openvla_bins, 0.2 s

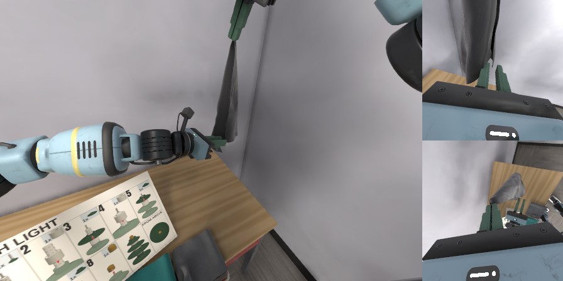R 59 -268 351, -22 48 85, 73 66 -18, 2. L 31 2 472, 78 -5 62, 57 46 -68, 15. Base. Head -6 34. Camera 1451, 0 -82 -57

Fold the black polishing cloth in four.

128 128 128 128 128 128 1 128 128 128 128 128 128 34 128 128 128 128 128
